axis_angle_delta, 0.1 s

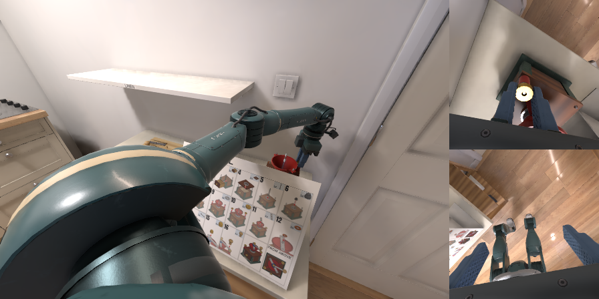R 391 -143 418, 0 0 -100, 0 -100 0, 110. L 617 345 138, -5 4 -100, -65 -76 0, 22. Base. Head 57 34. Camera 77 74 555, 45 69 -56, 84 -54 0

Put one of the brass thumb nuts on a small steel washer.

right position: 0.0 0.0 0.0
left position: 0.0 0.1 0.0; rotation: 0.02 -0.01 -1.00 28.0; gripper: 0.0
base: 0.0 0.0 0.0
